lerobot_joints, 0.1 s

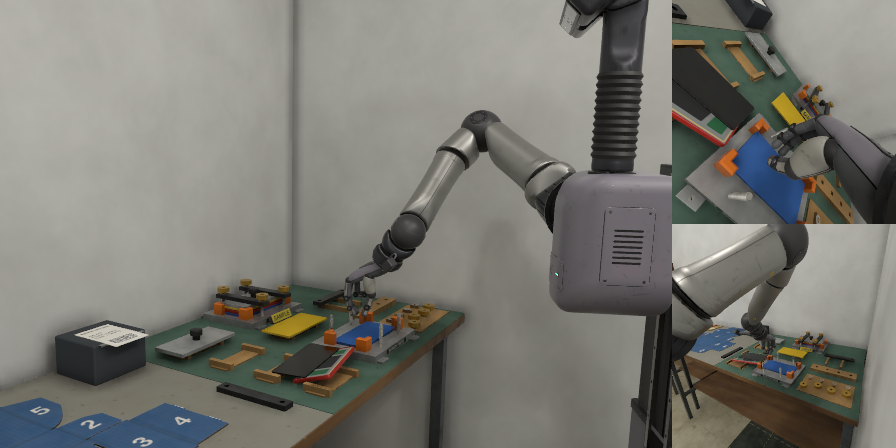R joints 141 47 14 127 49 48 -68, 459 -233 938, 0 0 -100, 93 -38 0, 8, tips 13 31 104, 20 51 105, 5 51 105, -8 34 56. Torso joints 809. Base. Camera 360 1003 1307, 12 -98 -15, -99 -13 2
{"j1.pos": 140.9, "j2.pos": 46.9, "j3.pos": 13.6, "j4.pos": 127.2, "j5.pos": 49.3, "j6.pos": 48.1, "j7.pos": -68.3, "grip.pos": 10, "thumb_x.pos": 13.0, "thumb_y.pos": 30.7, "thumb_z.pos": 104.2, "index_x.pos": 20.3, "index_y.pos": 51.5, "index_z.pos": 105.4, "middle_x.pos": 5.4, "middle_y.pos": 51.4, "middle_z.pos": 105.2, "ring_x.pos": -8.3, "ring_y.pos": 34.0, "ring_z.pos": 55.5, "t1.pos": 808.8, "forward.pos": 0.0, "left.pos": 0.0, "turn_left.pos": 0.0}

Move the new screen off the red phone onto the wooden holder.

{"j1.pos": 140.9, "j2.pos": 46.9, "j3.pos": 13.6, "j4.pos": 127.1, "j5.pos": 49.3, "j6.pos": 48.1, "j7.pos": -68.3, "grip.pos": 1, "thumb_x.pos": 13.0, "thumb_y.pos": 33.7, "thumb_z.pos": 104.2, "index_x.pos": 20.3, "index_y.pos": 46.5, "index_z.pos": 105.4, "middle_x.pos": 5.4, "middle_y.pos": 46.4, "middle_z.pos": 105.2, "ring_x.pos": -8.3, "ring_y.pos": 34.0, "ring_z.pos": 55.6, "t1.pos": 808.7, "forward.pos": -0.1, "left.pos": -0.1, "turn_left.pos": 0.0}
